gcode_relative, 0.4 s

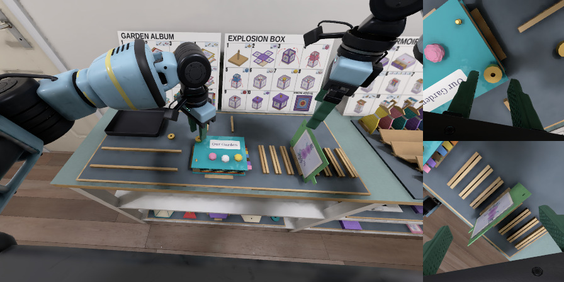R 519 -241 214, 0 0 -100, 87 -50 0, 110. L 536 63 94, 0 1 -100, 71 71 1, 38. Base. Head 3 51. Camera 224 4 438, 63 3 -78, 5 -100 0

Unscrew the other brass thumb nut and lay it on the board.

T2 G91 G1 X-0.3 Y0.1 Z-11.8 A0.0 B0.0 C-8.1 S38.0
